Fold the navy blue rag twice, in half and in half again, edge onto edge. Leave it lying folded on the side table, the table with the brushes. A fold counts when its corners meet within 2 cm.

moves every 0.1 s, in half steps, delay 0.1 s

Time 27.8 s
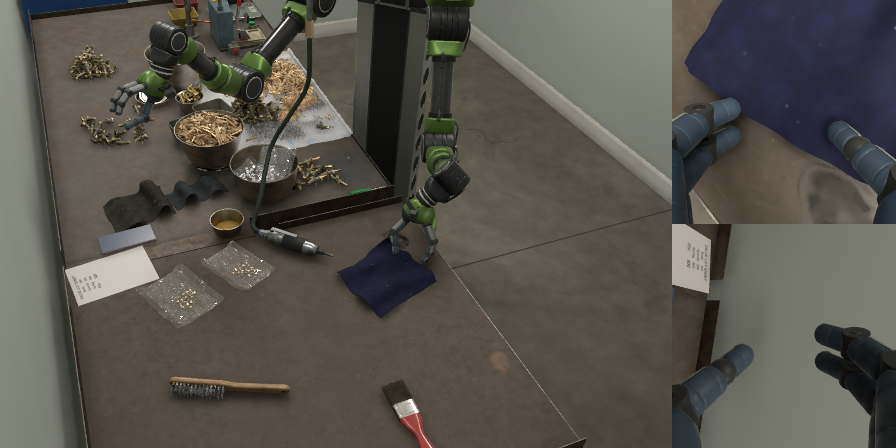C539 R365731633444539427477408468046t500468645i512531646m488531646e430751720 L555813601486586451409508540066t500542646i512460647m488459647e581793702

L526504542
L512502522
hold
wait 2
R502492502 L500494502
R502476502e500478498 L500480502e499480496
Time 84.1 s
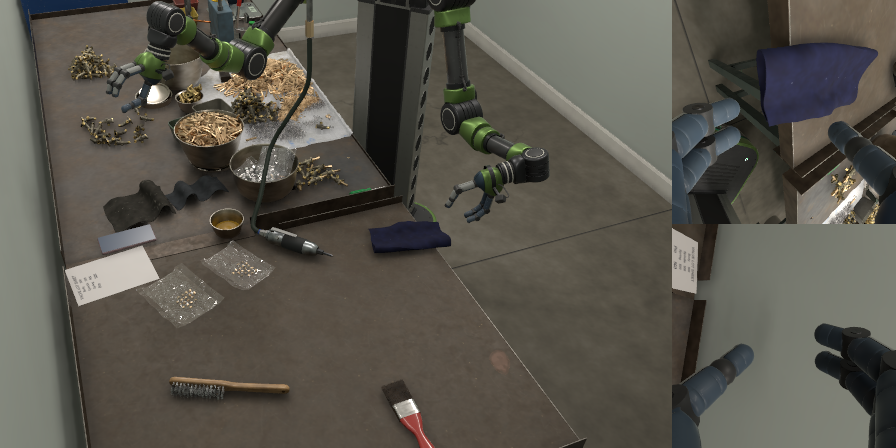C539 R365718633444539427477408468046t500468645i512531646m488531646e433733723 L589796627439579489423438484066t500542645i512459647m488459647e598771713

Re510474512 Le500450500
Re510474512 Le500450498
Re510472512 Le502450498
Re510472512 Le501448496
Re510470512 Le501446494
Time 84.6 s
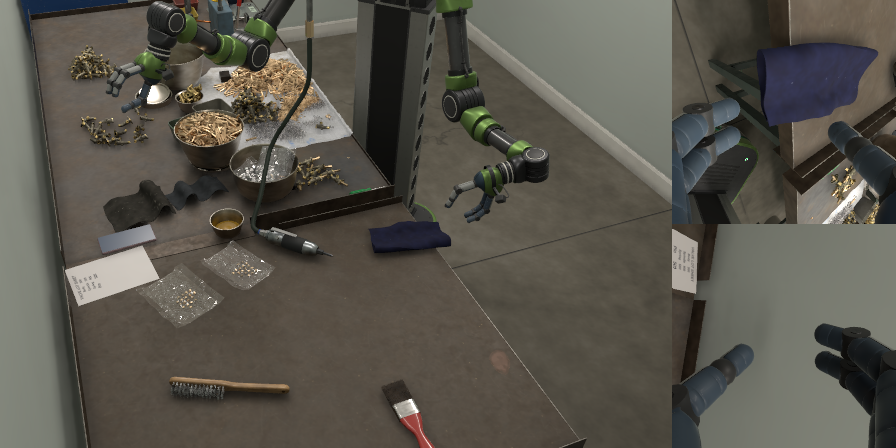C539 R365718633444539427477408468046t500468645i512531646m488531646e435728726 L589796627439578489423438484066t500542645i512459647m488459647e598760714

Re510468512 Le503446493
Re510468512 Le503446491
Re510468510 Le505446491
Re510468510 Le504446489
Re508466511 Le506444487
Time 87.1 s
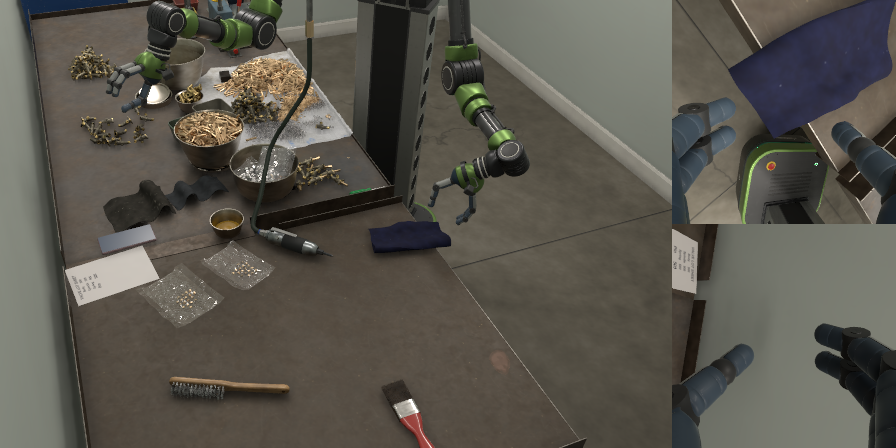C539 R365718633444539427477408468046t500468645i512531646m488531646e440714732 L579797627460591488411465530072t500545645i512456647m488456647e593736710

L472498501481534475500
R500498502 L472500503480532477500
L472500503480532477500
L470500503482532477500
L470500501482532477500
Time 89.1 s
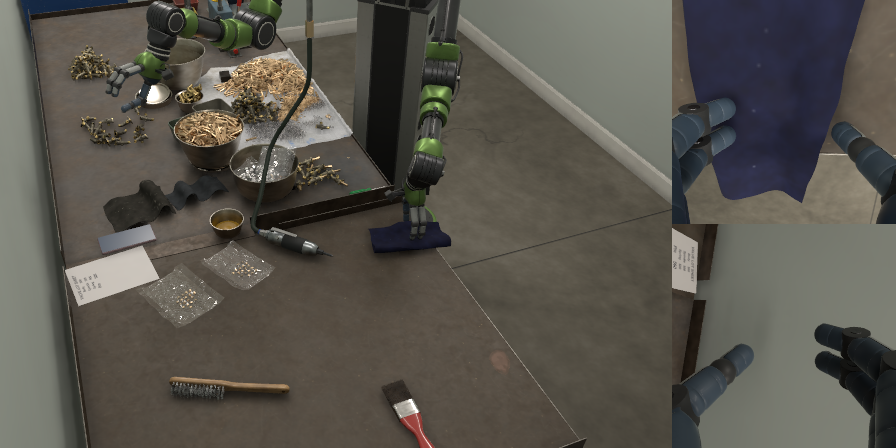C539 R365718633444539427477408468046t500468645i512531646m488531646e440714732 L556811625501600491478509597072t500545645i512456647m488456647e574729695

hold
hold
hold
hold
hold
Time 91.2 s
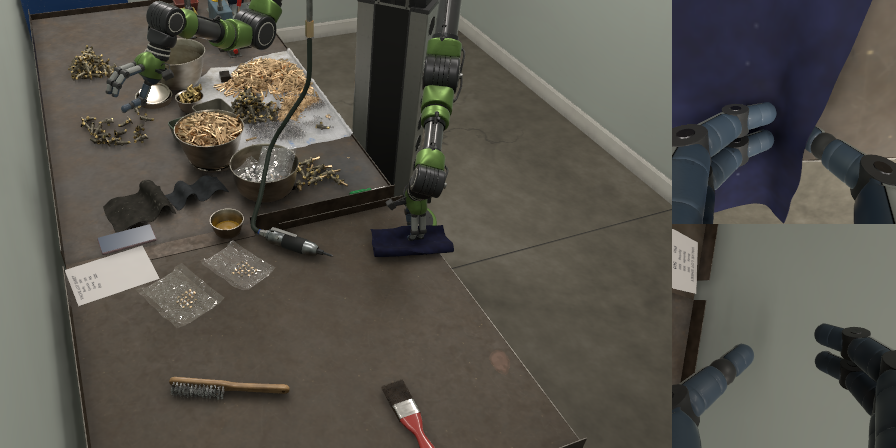C539 R365718633444539427477408468046t500468645i512531646m488531646e440714732 L557813622501600497478503597013t500515644i512485646m488485645e573722685

Lt500502501i500499501m500499501
Lt500506501i500495501m500495501
L501498504t500515502i500486501m500486501
L501498506t500521501i500480501m500480501
Lt500517500i500482500m500483500
L499498506
L499498506
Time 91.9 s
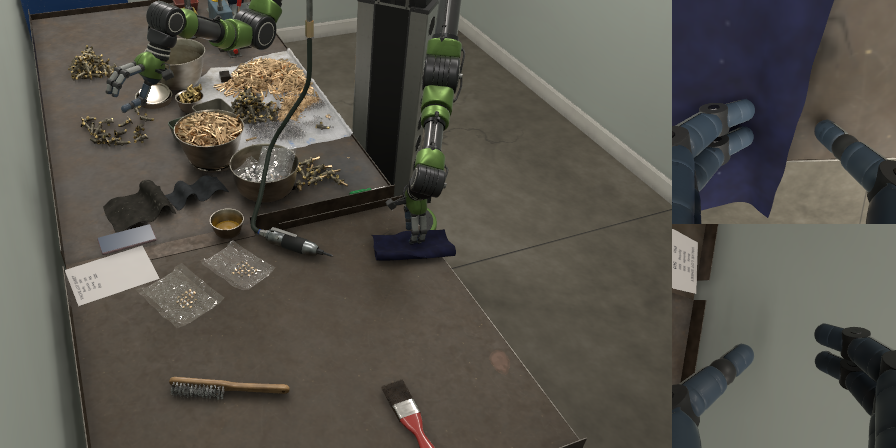C539 R365718633444539427477408468046t500468645i512531646m488531646e440714732 L557813622501600497478503597051t500535646i512467647m488467647e573722685

L499498508i500498500
hold
L499498508
hold
L499498506
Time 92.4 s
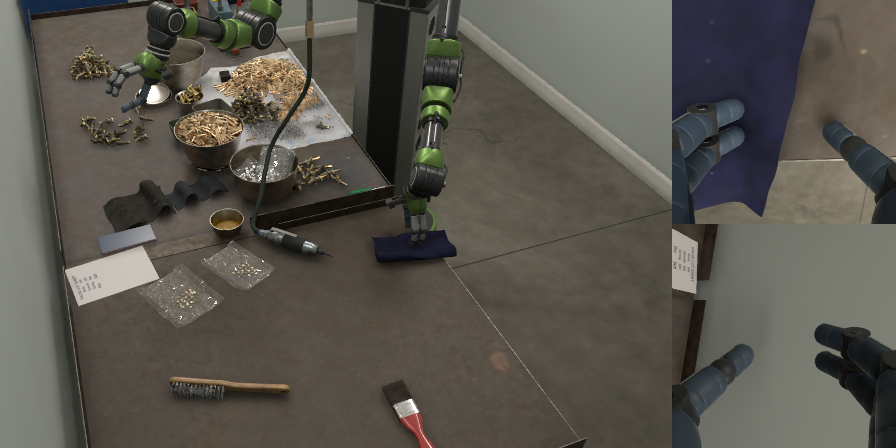C539 R365718633444539427477408468046t500468645i512531646m488531646e440714732 L556813623501600497478503597059t500538645i512462647m488462647e573723686

L501498506
L501498508
L499496508498500500500
L498488513490500500500
L495476519482500499500
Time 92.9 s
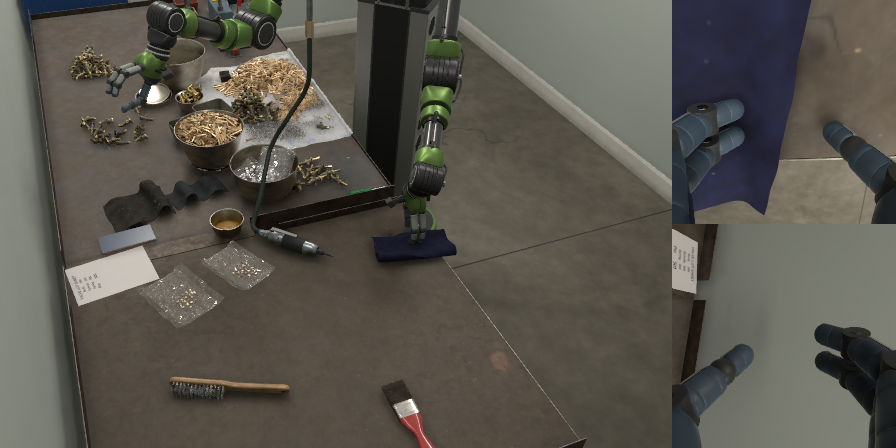C539 R365718633444539427477408468046t500468645i512531646m488531646e440714732 L556813624501600497478503597059t500538645i512462647m488462647e573724688

L488464526471500497500
L479458532464502494500
L467460534462504490500
L459464532464504490500
L452474527462506490500
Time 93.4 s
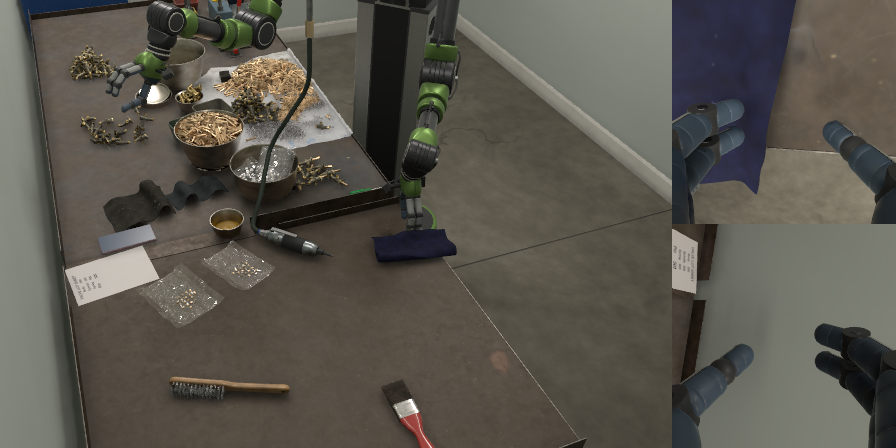C539 R365718633444539427477408469046t500468645i512531646m488531646e440714732 L553806629504597476479524595059t500538645i512462647m488462647e574736709

L450486525460506491500
L450494525458506491500
L450498525458504493500
L453498520462504494500
L462500517469504497500
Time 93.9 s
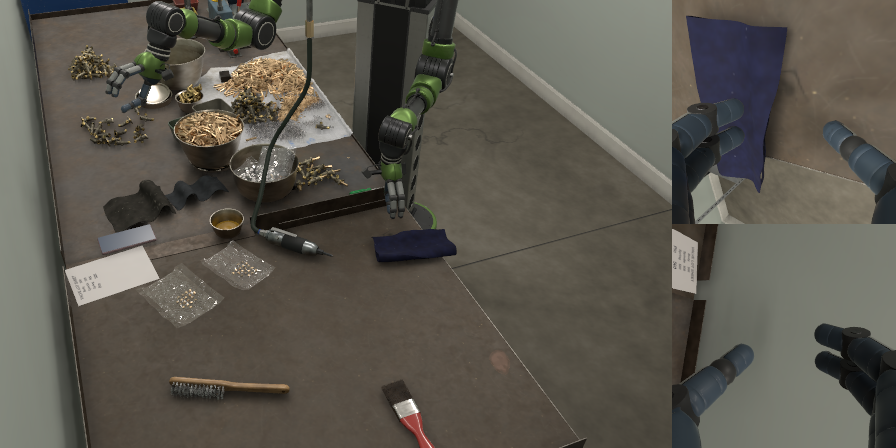C539 R365718633444539427477408468046t500468645i512531646m488531646e440714732 L542803633509585448485552584059t500538645i512462647m488462647e575741726

L475498510479502498500
L491500506490502500500
hold
hold
hold
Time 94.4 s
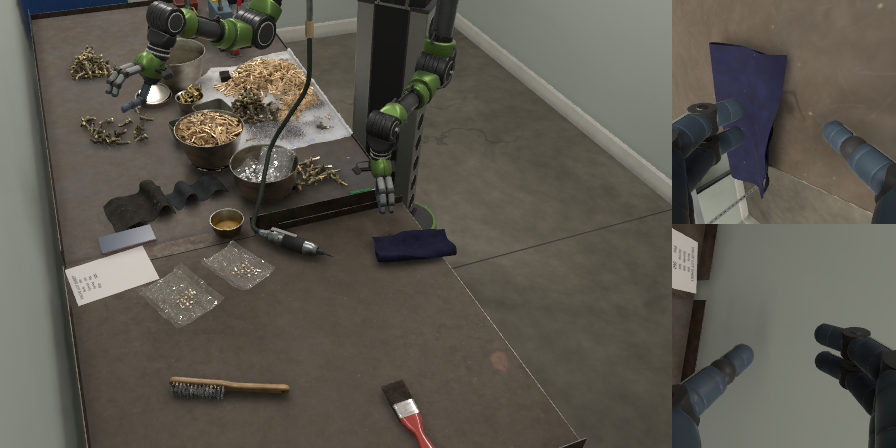C539 R365718633444539427477408468046t500468645i512531646m488531646e440714732 L536802635510576436488565575059t500538645i512462647m488462647e576742732

L503498491508498501500t500497500i500504500m500503500
L505498481517498503500t500488500i500512500m500512500
L508496464527498505500t500488500i500512500m500512500
L512496455534498506500t500496500i500503500m500504500
L513494449540496507500t500492498i500507498m500507498
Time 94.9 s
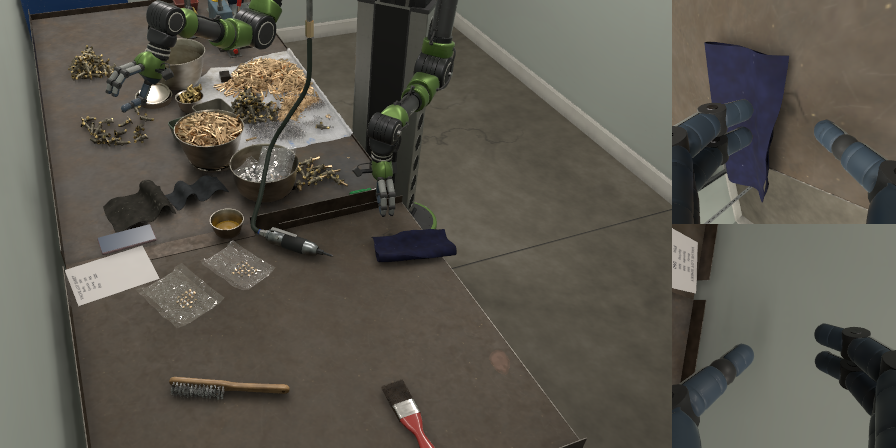C539 R365718633444539427477408469046t500468645i512531646m488531646e440714732 L537803632509582443486558580042t500529646i512471647m488471647e574741727

L513494449542496507500t500496500i500504500m500504500
L513494447542496507500t500492498i500507499m500507499
L513494447540496507500t500483494i500514496m500514496
L513496447534496510500t500497500i500503500m500503500
L513498449528498511500t500506502i500496501m500496501
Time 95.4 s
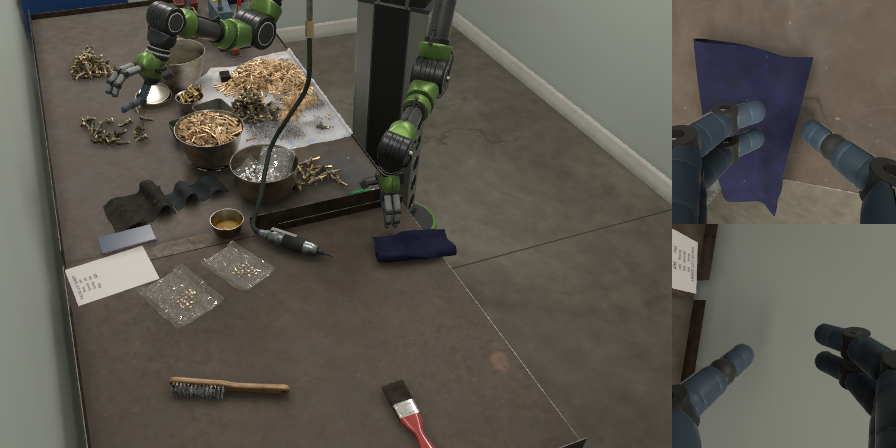C539 R365718633444539427477408468046t500468645i512531646m488531646e440714732 L539802621506595470482530594021t500518643i512480645m488481645e568732702

L512506453520498513500
L511514459516500511500t500506502i500496501m500496501
L510522464512500510500
L508532478501502508500
L507538491491500506500
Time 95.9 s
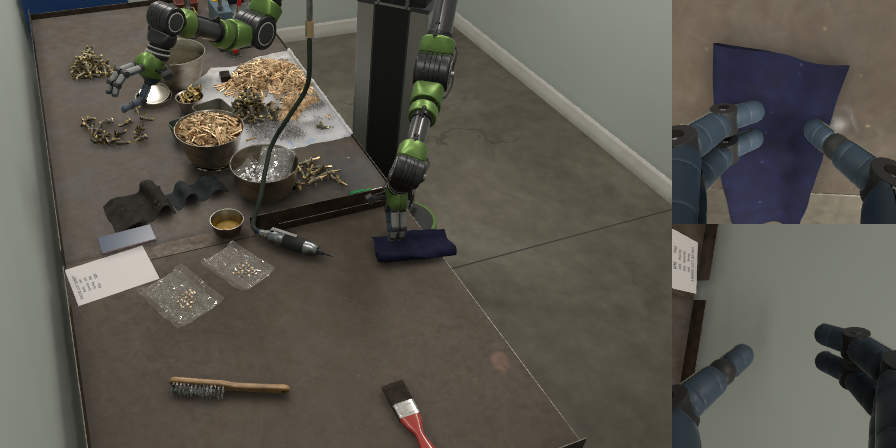C539 R365718633444539427477408468046t500468645i512531646m488531646e440714732 L541805611498599487479512597030t500524645i512477646m488477646e566716680

L505532503490500504500
L503516506
L501502504
hold
hold
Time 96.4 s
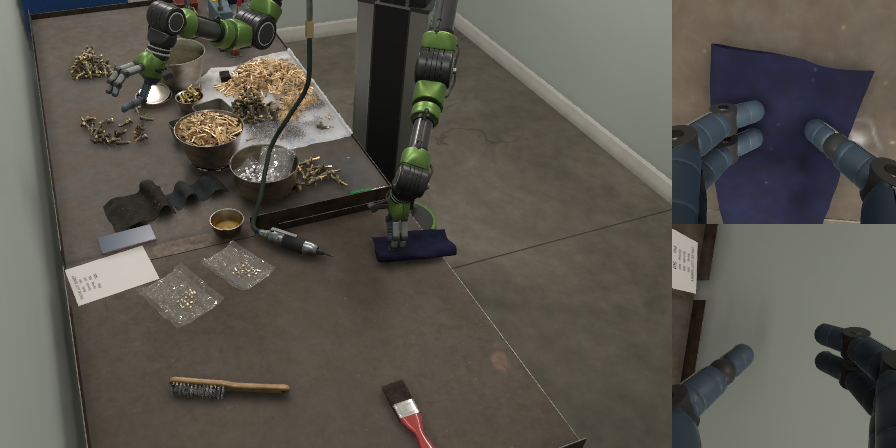C539 R365718633444539427477408469046t500468645i512531646m488531646e440714732 L542811609495598483479515596031t500525646i512477646m488477646e567713677

hold
hold
Re497502494 L501494504e501516508
R501496504e495508493 Le503536516
R500496502e492516489 Le506552521
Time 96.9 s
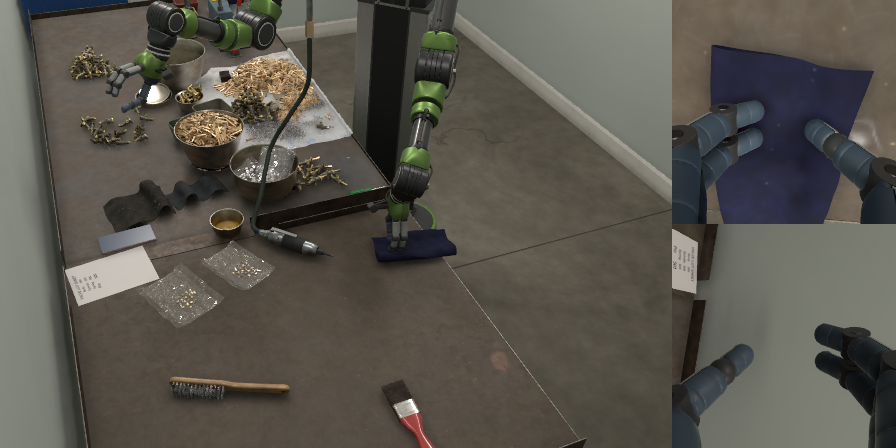C539 R365718633444539427477408468046t500468645i512531646m488531646e440714732 L542811609495598483479516596031t500525646i512477646m488477646e567714677

Re492520487 Le506556521
Re491522485 Le505558517
Re489526486 Le505562517
Re489526484 Le502560514
Re489526486 L503498504e502558512
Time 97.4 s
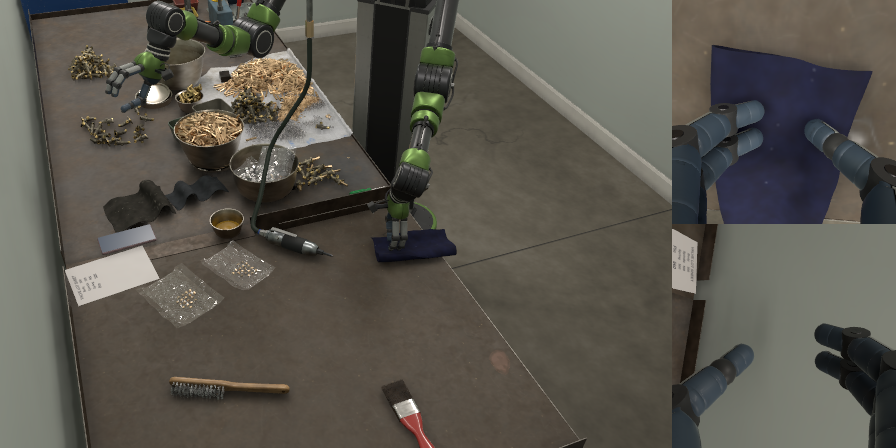C539 R365718633444539427477408468046t500468645i512531646m488531646e438719730 L542811609495598483479516596031t500525646i512477646m488477646e568728683

Re489524486 Le501550506
Re492520487 Le501544504
Re492516489 L500500502e500534500
R502500502e494512491 Le500524498
Re497508492
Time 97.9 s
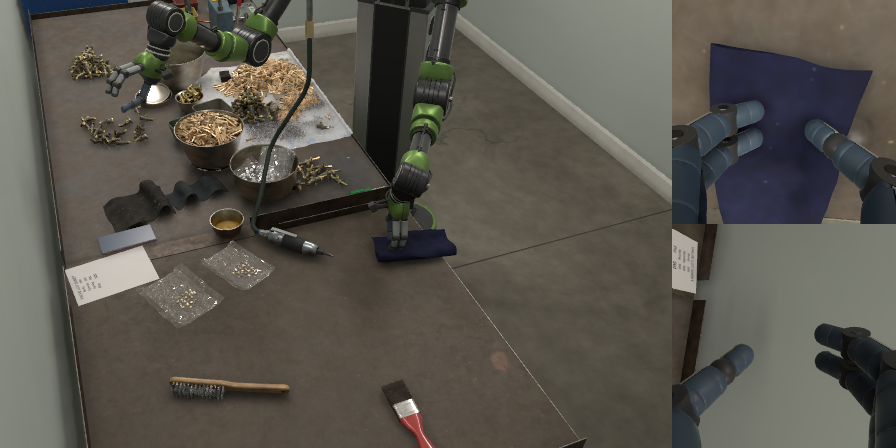C539 R365718633444539427477408468046t500468645i512531646m488531646e436725728 L542811609495598483479516596031t500525646i512477646m488477646e569740685

hold
hold
hold
hold
L502502502505496503500
L502504502511490506500
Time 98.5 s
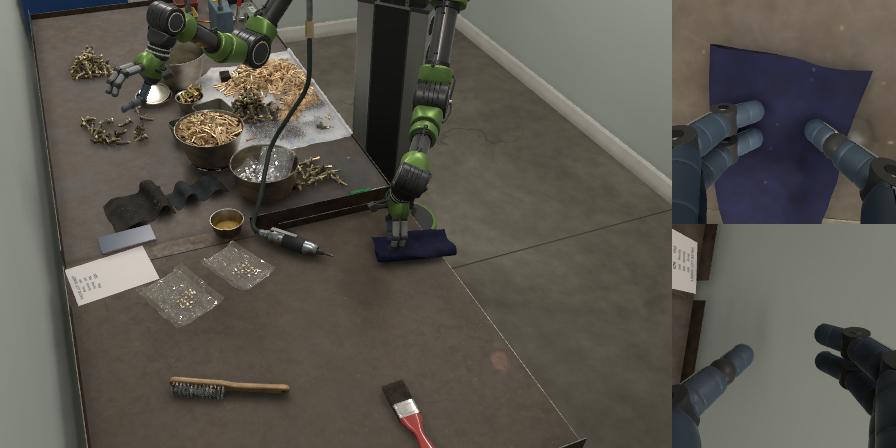C539 R365718633444539427477408469046t500468645i512531646m488531646e436726727 L542811609495598483479515596031t500524646i512477646m488477646e569742686

L502506500516488507500
L502508500514488508500
L502510502509492505500
L503512504
L501512504
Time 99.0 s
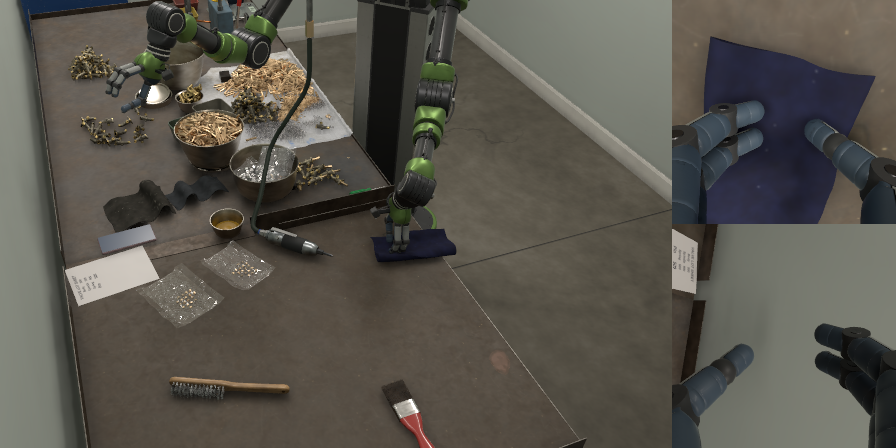C539 R365718633444539427477408468046t500468645i512531646m488531646e436726727 L542813609491599492471505596031t500524646i512477646m488477646e569738681

R501498504 L500512502
L500498502
hold
hold
R502498500
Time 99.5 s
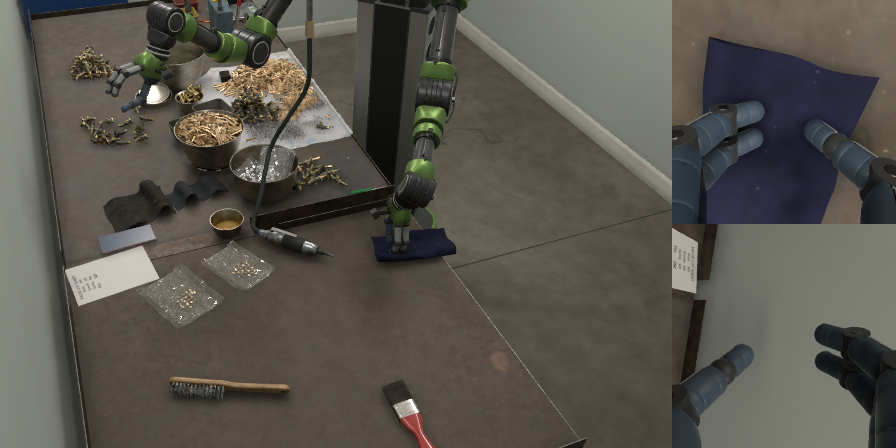C539 R365718633444539427477408468046t500468645i512531646m488531646e436726727 L542813609491599492471505595030t500524646i512477646m488477646e569737680

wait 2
Lt500498500i500501500m500501500
L502500502t500495500i500505500m500505500
L502504500502502502500t500495500
Lt500495500i500505500m500505500
L504502497t500495500i500505500m500505500
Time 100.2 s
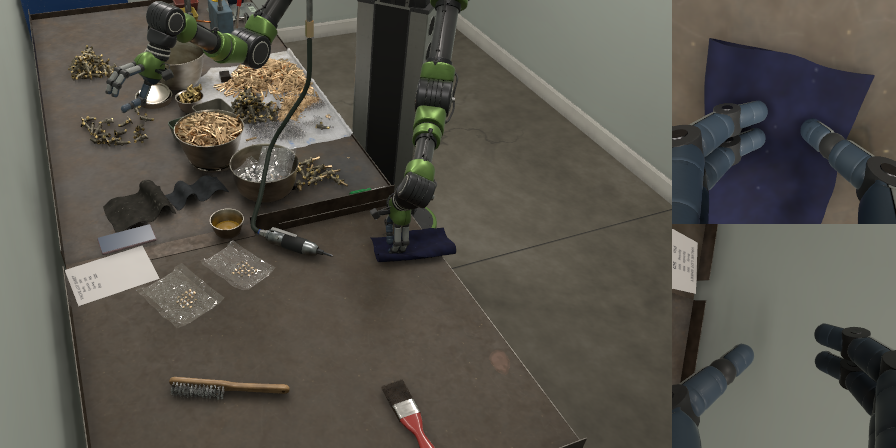C539 R365718633444539427477408469046t500468645i512531646m488531646e436726727 L542813609491599492471505596024t500521646i512480647m488479647e569737679

L503502495t500495500i500505500m500505500
L505502493t500495500i500505500m500505500
L505502495t500494500i500505500m500505500
L505504495t500494500i500505500m500505500
L505504495t500498499i500505500m500505500
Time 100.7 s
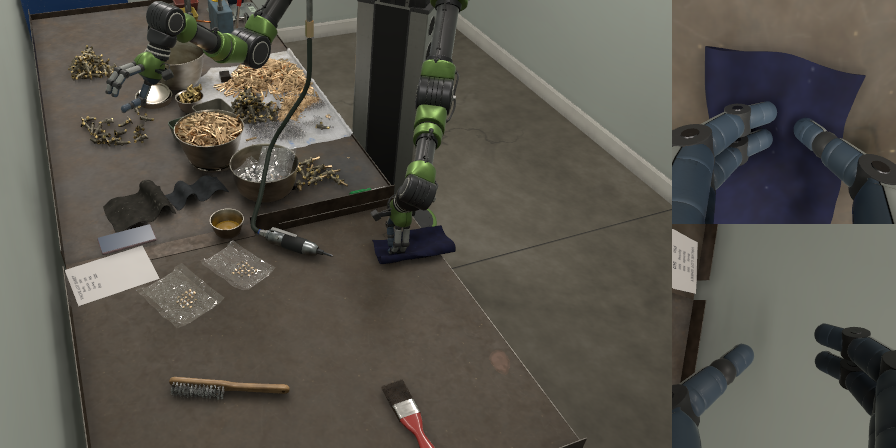C539 R365718633444539427477408469046t500468645i512531646m488531646e436726727 L542813607491599493472504596013t500516646i512486647m488485647e569734677

L505502495i500506500m500505500
Li500506499m500505500
L504502499i500507499m500505500
Lt500499500i500506500m500505500
Li500506500m500505500
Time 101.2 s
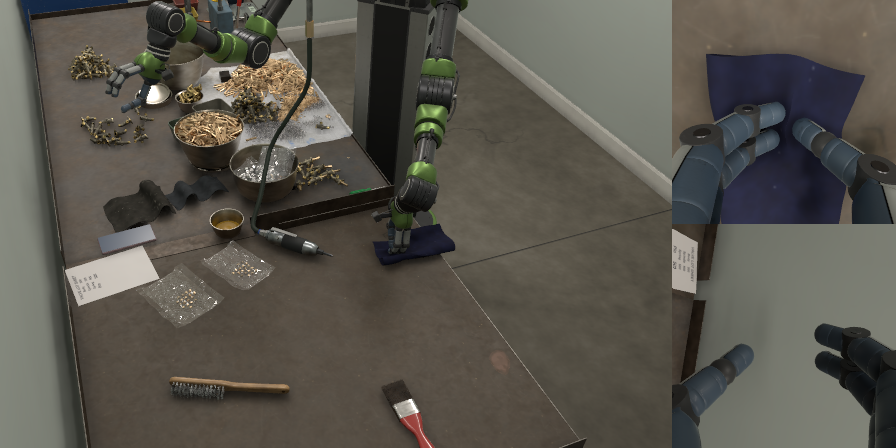C539 R365718633444539427477408468046t500468645i512531646m488531646e436726727 L543813606491599493472504596007t500515646i512493647m488490647e569732675

Li500505500m500506500
Li500504499m500506499
Lm500506499
Lt500496499i500503499m500503499
Lt500492497i500506497m500505497
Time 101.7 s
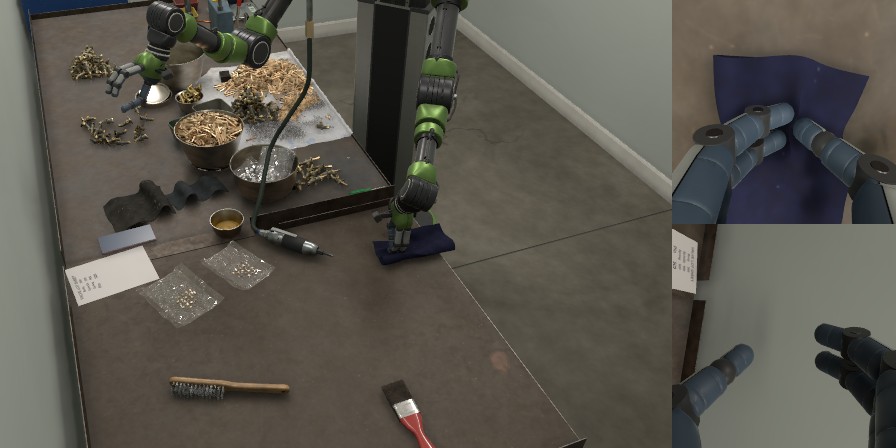C539 R365718633444539427477408468046t500468645i512531646m488531646e436726727 L543813606491599493472504596002t500516646i512499647m488496647e569732675

L501504506489498496500t500488495i500509496m500508496
L499504508476498490500t500488495m500508496
L500504510474498490500
hold
hold
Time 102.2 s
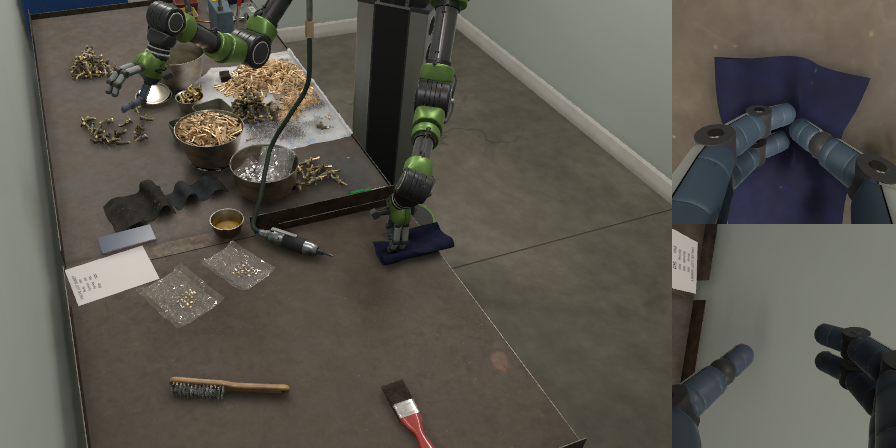C539 R365718633444539427477408469046t500468645i512531646m488531646e436726727 L543813606495598481471516594000t500513645i512500647m488498645e569740683

hold
hold
hold
Lt500493497i500504497m500502498
L503504504t500502499i500492499m500491500
L504504499502500502500t500510501i500480500m500482501
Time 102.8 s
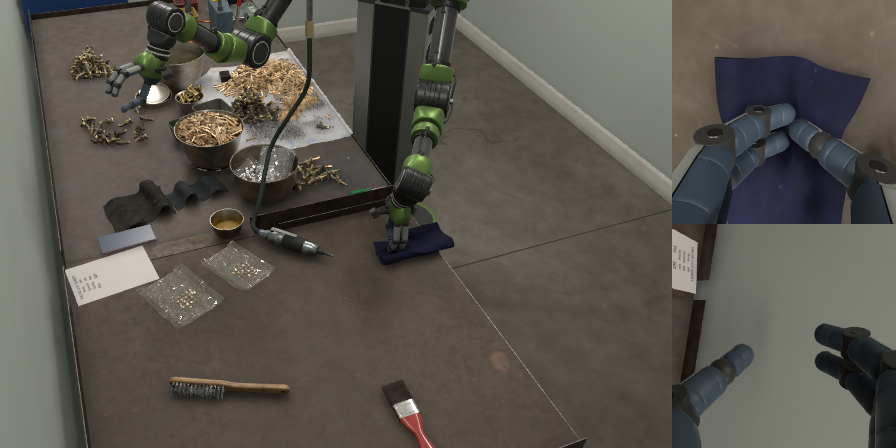C539 R365718633444539427477408469046t500468645i512531646m488531646e436726727 L543813606495598480471518594000t500512644i512499646m488497645e569741684

L505502495504500501500t500512502i500479501m500481502
L505500493509500503500t500514502i500483500m500486501
L505502495509500503500t500512502i500492500m500493500
L505504493509500503500t500511502i500498500
L505504493507500503500t500509502m500499500
